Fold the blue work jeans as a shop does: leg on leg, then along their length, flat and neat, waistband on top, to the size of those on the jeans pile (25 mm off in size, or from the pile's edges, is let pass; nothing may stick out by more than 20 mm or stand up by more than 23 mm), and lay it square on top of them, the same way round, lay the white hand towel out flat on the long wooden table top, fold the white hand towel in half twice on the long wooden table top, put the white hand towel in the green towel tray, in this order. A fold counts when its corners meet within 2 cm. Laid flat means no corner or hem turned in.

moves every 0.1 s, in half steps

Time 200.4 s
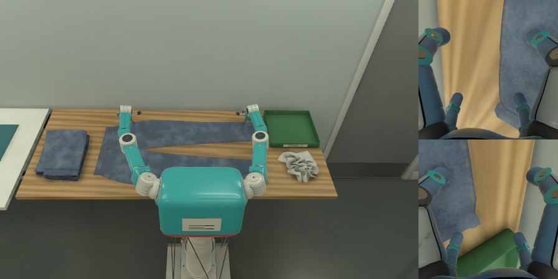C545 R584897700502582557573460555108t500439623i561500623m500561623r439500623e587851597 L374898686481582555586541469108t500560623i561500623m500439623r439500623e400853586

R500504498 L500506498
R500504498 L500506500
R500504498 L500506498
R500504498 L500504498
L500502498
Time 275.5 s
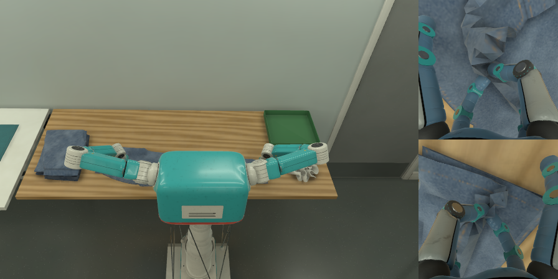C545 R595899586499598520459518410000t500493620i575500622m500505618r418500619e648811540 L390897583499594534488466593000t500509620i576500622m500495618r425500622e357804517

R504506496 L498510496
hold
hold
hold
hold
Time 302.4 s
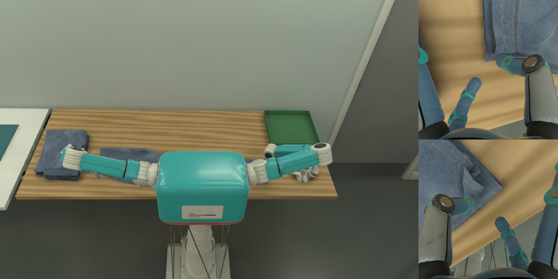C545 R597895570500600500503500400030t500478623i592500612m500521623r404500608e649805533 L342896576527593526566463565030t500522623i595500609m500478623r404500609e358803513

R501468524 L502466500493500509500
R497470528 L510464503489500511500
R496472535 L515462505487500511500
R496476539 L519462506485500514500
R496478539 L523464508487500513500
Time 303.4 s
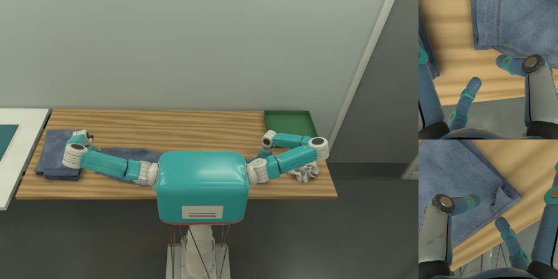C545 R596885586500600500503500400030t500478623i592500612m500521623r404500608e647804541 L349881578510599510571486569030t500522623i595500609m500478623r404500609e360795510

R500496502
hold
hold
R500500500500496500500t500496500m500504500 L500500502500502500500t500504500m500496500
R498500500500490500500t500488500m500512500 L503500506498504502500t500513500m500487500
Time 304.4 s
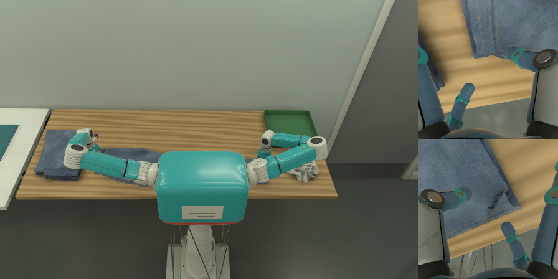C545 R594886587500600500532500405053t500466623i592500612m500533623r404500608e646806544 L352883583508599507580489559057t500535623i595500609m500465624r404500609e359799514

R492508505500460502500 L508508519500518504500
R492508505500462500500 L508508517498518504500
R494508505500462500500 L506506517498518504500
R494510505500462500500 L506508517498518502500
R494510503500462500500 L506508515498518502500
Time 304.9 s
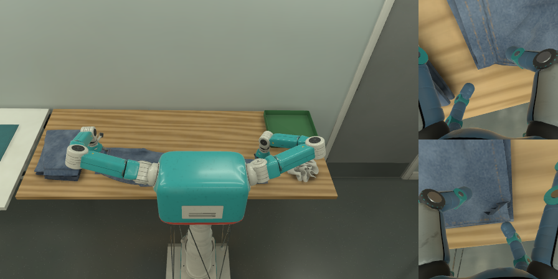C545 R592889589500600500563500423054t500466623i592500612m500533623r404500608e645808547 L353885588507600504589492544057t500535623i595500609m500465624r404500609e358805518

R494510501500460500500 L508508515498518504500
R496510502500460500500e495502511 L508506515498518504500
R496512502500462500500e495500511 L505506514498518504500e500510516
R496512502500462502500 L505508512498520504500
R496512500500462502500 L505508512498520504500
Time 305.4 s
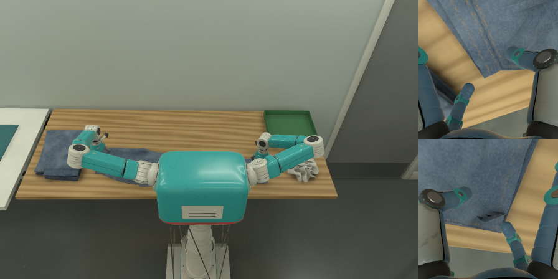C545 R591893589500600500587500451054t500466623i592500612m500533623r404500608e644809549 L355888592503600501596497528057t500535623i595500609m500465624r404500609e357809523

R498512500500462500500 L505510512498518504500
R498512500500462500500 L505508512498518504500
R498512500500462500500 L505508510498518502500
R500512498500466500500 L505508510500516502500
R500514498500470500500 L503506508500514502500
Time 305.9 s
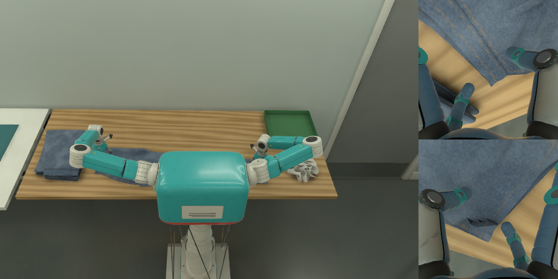C545 R590897590500600500598500483054t500466623i592500612m500533623r404500608e643812551 L356891595500600500599499512057t500535623i595500609m500465624r404500609e357812526

R500516498500478500500 L503508508500510502500
R500516500500484500500 L503508508500508500500
R500516500500486500500 L503508506500506500500
R500516498500486500500 L502508504500506500500
R502512498500488500500 L502506504500506500500
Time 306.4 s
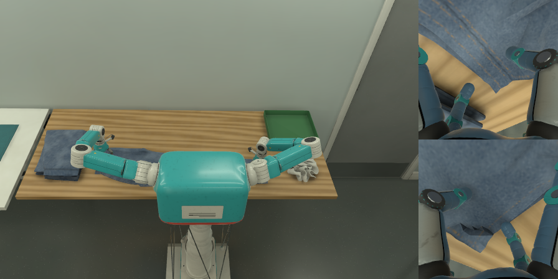C545 R590902590500600500600500498054t500466623i592500612m500533623r404500608e643814553 L357894597500600500600500505057t500535623i595500609m500465624r404500609e358815528

R500510500500492502500 L500504502500504500500
R500506500500494502500 L500502502500504500500
R500504498500496500500
hold
hold
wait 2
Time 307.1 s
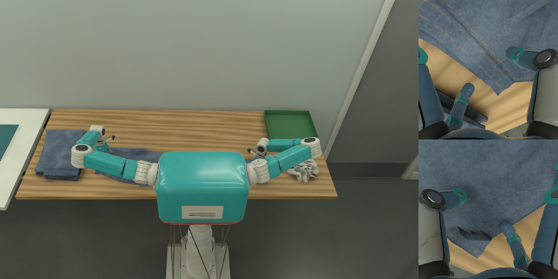C545 R590904590500600500600500502054t500466623i592500612m500533623r404500608e643816553 L357894597500600500600500503057t500535623i595500609m500465624r404500609e358816529

R500502498
R500506498
R500506500
R500504500
R500506498
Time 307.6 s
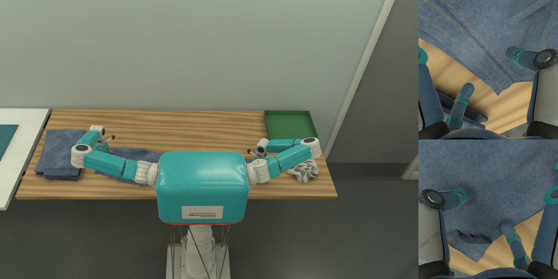C545 R590905590500600500600500502054t500467623i592500612m500533623r404500608e643817553 L357894597500600500600500503057t500535623i595500609m500465624r404500609e358816529

R502506498
R502506498
hold
hold
Rm500501501 L502498500
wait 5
Rt500504499m500494499
Rt500515495i502500498m500479493r504500503
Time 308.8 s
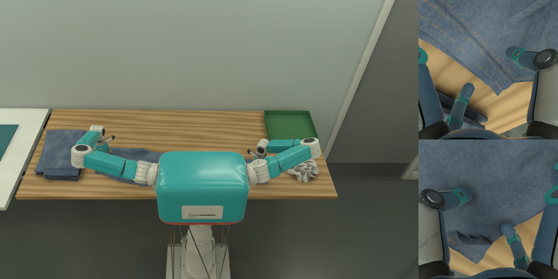C545 R590906590500600500600500502051t500468623i592500612m500532622r404500609e643817553 L357894597500600500600500503057t500535623i595500609m500465624r404500609e358816529

Rt500524490i499500501m500467485r505500504
Rt500523490i497500503m500469484r505500504
R500500500t500511497i496500503m500486495r505500504
R500500500t500483509i504500497m500523512r496500497
Rt500478510m500529514
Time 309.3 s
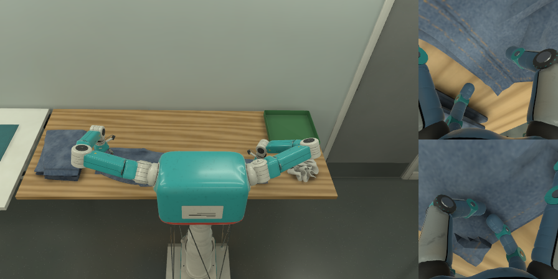C545 R590907590500600500600500502006t500487617i589500614m500506614r409500613e642817554 L357894597500600500600500503057t500535623i595500609m500465624r404500609e358816529

R500496498t500481506i506500495
Rt500484504i504500496m500517504r498500498
R500502498t500486503i503500497m500515503
Rt500488502m500514503
Rm500513503
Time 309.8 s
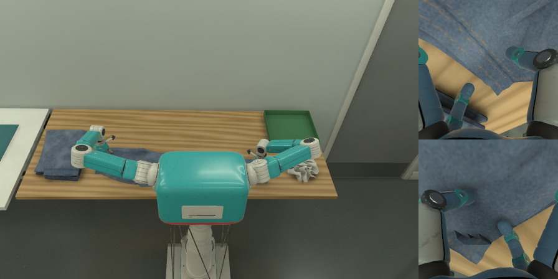C545 R590906590500600500600500502044t500470622i596500609m500527622r404500609e643817553 L357894597500600500600500503057t500535623i595500609m500465624r404500609e358816529

Rt500491501m500513502
Rm500513502
Rm500514502
Rt500495502m500513503
Rt500496502m500513503
Rt500497502m500513503
Rm500513503
R504506500t500497502
hold
R504506498
Rt500497501
hold
R504504498
hold
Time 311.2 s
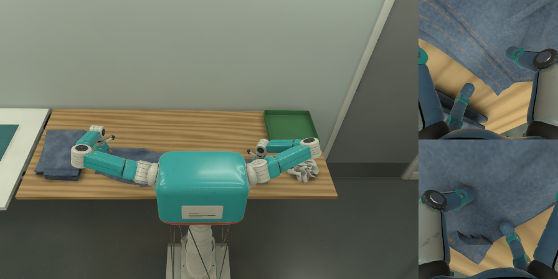C545 R590906590500600500600500502049t500469623i596500608m500531623r404500608e642817554 L357894597500600500600500503057t500535623i595500609m500465624r404500609e358816529

R504506500t500497501
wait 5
R506504497
hold
R504506500
Rt500498500
hold
Rm500511502
R504504498
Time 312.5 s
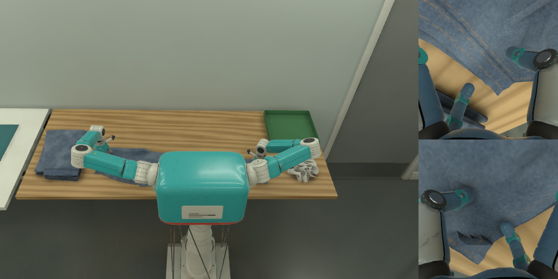C545 R590906590500600500600500502049t500469623i596500608m500532623r404500608e642817554 L357894597500600500600500503057t500535623i595500609m500465624r404500609e358816529

Rm500510503
hold
hold
R504506500t500498501m500510502
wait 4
R504504498m500510501
hold
hold
hold
R504506500t500499501
hold
Rm500509502
hold
Rt500498500
Rm500508501
hold
R504504498
Rm500508502
hold
R504506500m500507502
hold
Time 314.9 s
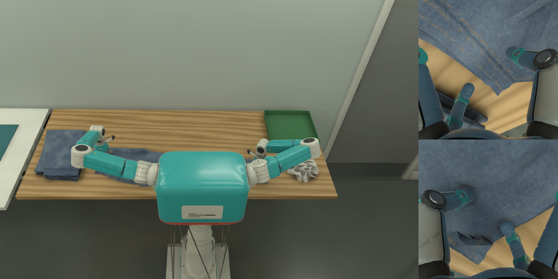C545 R590906590500600500600500502049t500469623i596500608m500532623r404500608e642817554 L357894597500600500600500503057t500535623i595500609m500465624r404500609e358816529

hold
R504504498
hold
Rt500499501
hold
R504506500m500507502
hold
hold
Rm500506502
R504504498
hold
hold
hold
hold
R504506500t500499500
hold
hold
Rm500506502
R504504498
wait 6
R504506500
Rt500500501
Rm500507501
Rt500501500
hold
R504504498
hold
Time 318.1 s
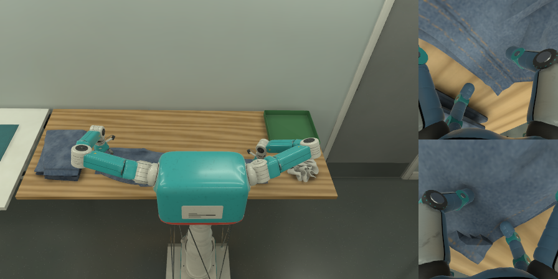C545 R590906590500600500600500502049t500469623i596500608m500531623r404500608e643817553 L357894597500600500600500503057t500535623i595500609m500465624r404500609e358816529

hold
R504506498
Rm500506501
hold
Rt500499500
hold
hold
Rm500505502
hold
hold
Rt500499501
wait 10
Rm500506502
R502504500
hold
hold
R504506498
hold
hold
R504504500
hold
hold
R502506498t500498500
hold
hold
hold
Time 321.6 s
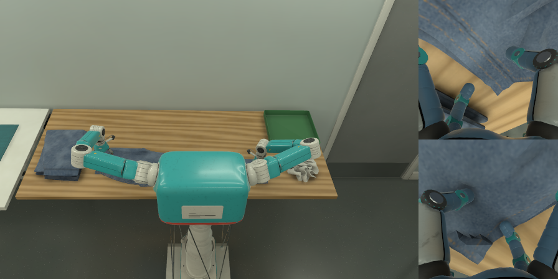C545 R590906590500600500600500502048t500469623i596500608m500531623r404500608e643817554 L357894597500600500600500503057t500535623i595500609m500465624r404500609e358816529

hold
hold
hold
hold
hold
Rt500499501
hold
hold
R504504500
Rt500498501
hold
hold
R502506498
hold
hold
Rm500506501
hold
R504504500
hold
Rt500498500
R502506498
hold
hold
hold
hold
hold
Rm500506502
hold
hold
Rt500498501
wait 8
R504504500
hold
hold
hold
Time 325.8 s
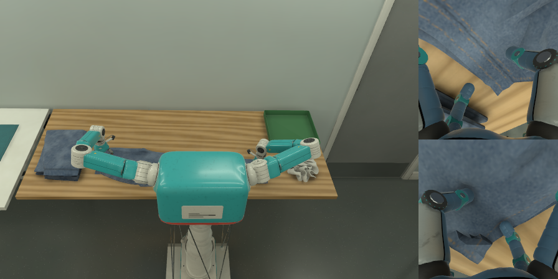C545 R590906590500600500600500502048t500469623i596500608m500531623r404500608e643817553 L357894597500600500600500503057t500535623i595500609m500465624r404500609e358816529

R502506498
hold
hold
hold
hold
R504504500
hold
hold
R502506498
hold
hold
hold
R502504500
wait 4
R504506498
hold
hold
R502504500
hold
Rt500499501
R504506498
hold
Rt500499500
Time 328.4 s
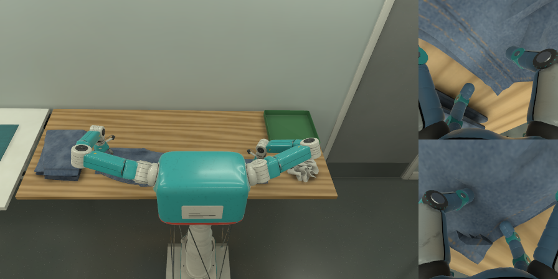C545 R590906590500600500600500502048t500469623i596500608m500531623r404500608e643817553 L357894597500600500600500503057t500535623i595500609m500465624r404500609e358816529

R502504500
hold
Rm500507501
R504506498
hold
R504504498
hold
Rm500506502
hold
hold
R504506500
hold
Rt500498501
hold
R502504498
hold
hold
hold
Rt500498500
hold
hold
R504506500
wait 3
R502504498t500499501
hold
hold
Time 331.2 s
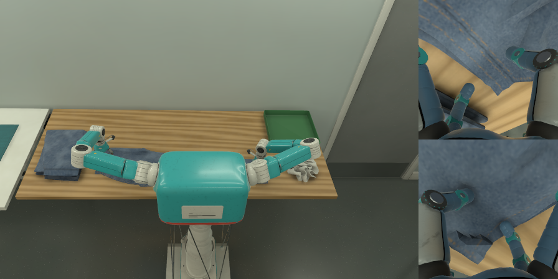C545 R590906590500600500600500502048t500469623i596500608m500531623r404500608e643817553 L357894597500600500600500503057t500535623i595500609m500465624r404500609e358816529

hold
hold
R504506500
hold
hold
hold
hold
R504504498
hold
hold
hold
R502506500
hold
hold
hold
R504504498
hold
hold
hold
hold
R504506500
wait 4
R502504498
hold
hold
Rt500498500
R504506500
hold
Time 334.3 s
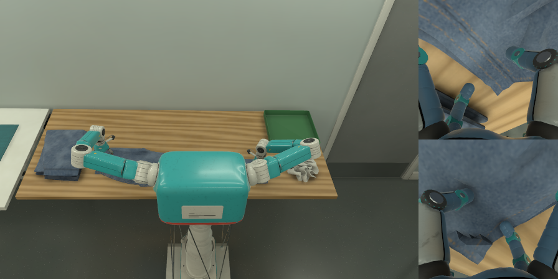C545 R590906590500600500600500502049t500469623i596500608m500531623r404500608e643817553 L357894597500600500600500503057t500535623i595500609m500465624r404500609e358816529

hold
hold
hold
hold
Rt500499501
R502504498
hold
hold
hold
R504506500
hold
hold
hold
hold
Rm500506501
R504504498
hold
hold
R502506498
hold
hold
R504504500
hold
hold
R502506498
Rm500505502
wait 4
R504504500t500498500
hold
hold
R502506498
hold
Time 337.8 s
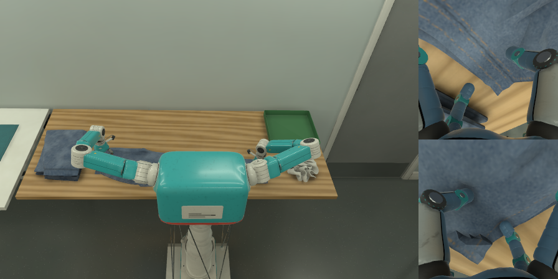C545 R590906590500600500600500502048t500469623i596500608m500531623r404500608e643817553 L357894597500600500600500503057t500535623i595500609m500465624r404500609e358816529

hold
Rt500499501
hold
hold
hold
hold
R504504500
hold
hold
R502506498
hold
hold
hold
hold
hold
hold
hold
hold
hold
hold
hold
hold
Rm500506501
hold
hold
hold
hold
hold
hold
Rm500505502
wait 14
Rt500498501
hold
hold
hold
R504504500
Rt500498500
hold
R502506498
hold
hold
hold
hold
hold
hold
hold
Rt500499501
hold
hold
hold
hold
Rm500505501
hold
hold
hold
hold
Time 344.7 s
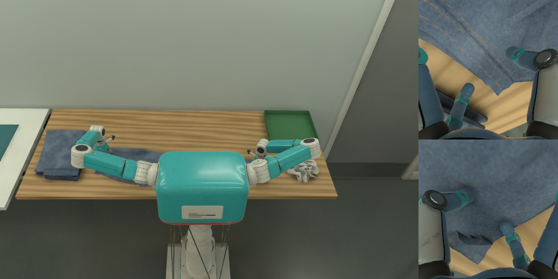C545 R590906590500600500600500502049t500469623i596500608m500531623r404500608e643817553 L357894597500600500600500503057t500535623i595500609m500465624r404500609e358816529

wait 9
Rt500494500m500509501
Rt500493500
Rt500492500m500510501
Rm500511502
hold
Rt500495501m500512502
hold
Rt500496502m500513502
Rm500513502
Rt500503501m500499501
Rt500504500m500497501
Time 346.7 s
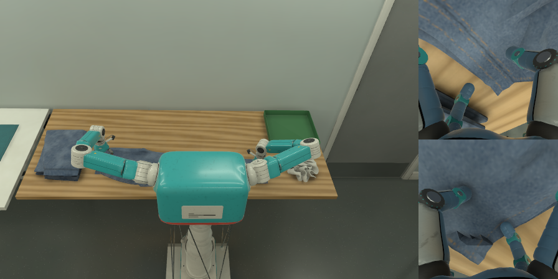C545 R590906590500600500600500502052t500466623i596500608m500532623r404500608e643817553 L357894597500600500600500503057t500535623i595500609m500465624r404500609e358816529

Rt500505500m500496501
Rt500505500m500496501
Rt500505500m500495500
Rt500506500m500495500
R504504498t500504500m500495500
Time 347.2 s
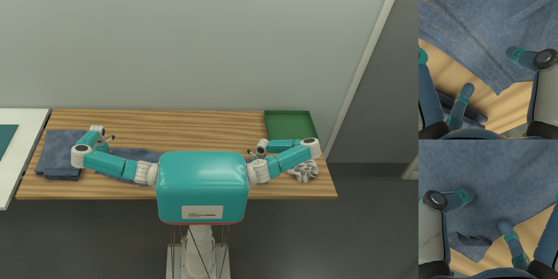C545 R590906590500600500600500502045t500469624i596500608m500528623r404500608e643817553 L357894597500600500600500503057t500535623i595500609m500465624r404500609e358816529

Rt500501499m500495500
Rm500495500
Rm500495500
Rt500501500m500495500
Rt500501500m500495500
Rm500495500
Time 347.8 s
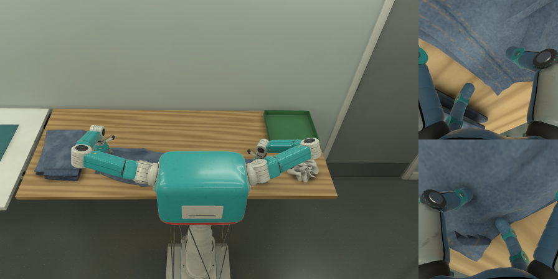C545 R590906590500600500600500502041t500467623i596500608m500522623r404500608e643817553 L357894597500600500600500503057t500535623i595500609m500465624r404500609e358816529

Rt500501500m500495500
R500506498m500495500
R500504498m500495500
Rm500495500
Rm500495500
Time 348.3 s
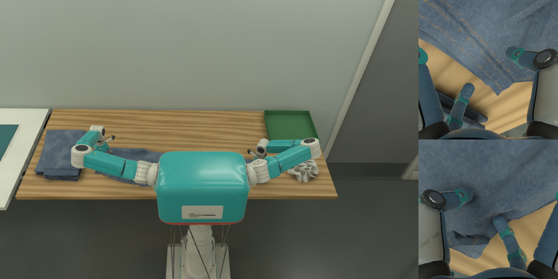C545 R590906590500600500600500502036t500467623i596500608m500517623r404500608e643817553 L357894597500600500600500503057t500535623i595500609m500465624r404500609e358816529

Rm500495500
Rm500495500
Rm500495500
Rm500494500
Rm500494500
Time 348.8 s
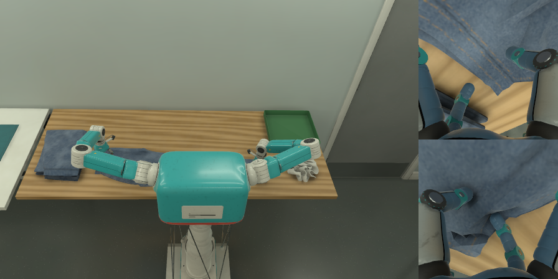C545 R590906590500600500600500502031t500467623i596500608m500512623r404500608e643817553 L357894597500600500600500503057t500535623i595500609m500465624r404500609e358816529

Rm500494500
Rt500502499m500498499
Rt500516495i498500502m500481488r502500502
Rt500528487i496500504m500468472r505500504
Rt500533481i495500504m500465462r505500504
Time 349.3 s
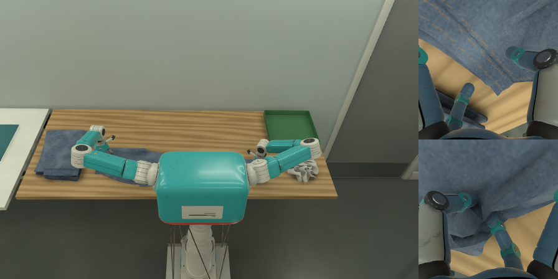C545 R590906590500600500600500502004t500477620i595500610m500495615r405500610e643817553 L357894597500600500600500503057t500535623i595500609m500465624r404500609e358816529

R504502500t500526484i495500504m500475472r505500504
R504502500i495500504m500477475r505500504
R504504498i495500504r505500504
Rt500526484i494500504r506500504
Rt500527483i494500504m500476474r506500504
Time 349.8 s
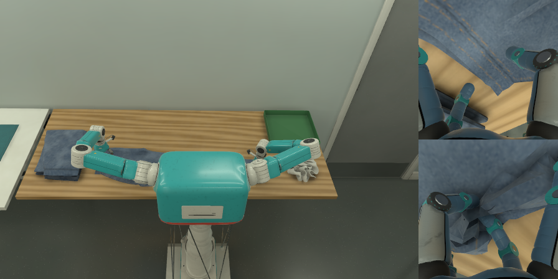C545 R590906590499600500600501502002t500477621i587500616m500493614r413500616e643818553 L357894597500600500600500503057t500535623i595500609m500465624r404500609e358816529

Rt500528483i495500503r506500504
Ri495500503m500475473r506500503
R504506500t500529482r504500502
Ri496500502m500474472
R504506498m500474471r503500501
Rt500529481i497500501m500474470
